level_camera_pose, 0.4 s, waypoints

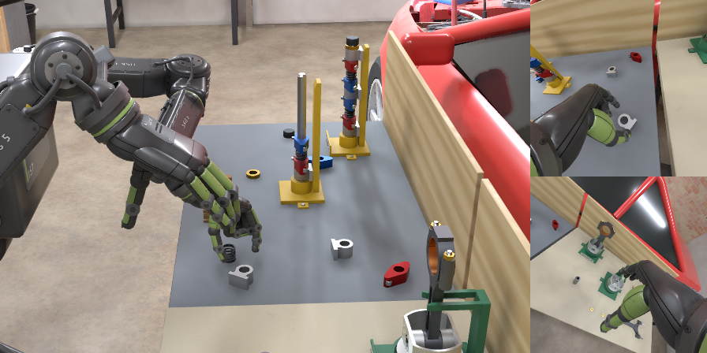R -108 438 747, 0 100 0, 100 0 2, 96, tips 15 -12 123, 21 106 124, 4 106 125, -13 107 122, -28 104 102. L -60 747 1153, 18 93 -33, -87 -1 -50, 32, tips 15 -15 124, 15 -79 125, 6 -44 74, -10 -41 66, -21 -39 60. Base. Camera 816, -1 46 89, 100 2 0
R473609437500600500600500502096t500500500i500500500m500500500r500500500l500500500 L485687538518593467413499450032t500500500i500500500m500500500r500500500l500500500 B500500500

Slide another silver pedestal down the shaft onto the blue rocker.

L485687540503588453400501495033i500499500m500500499
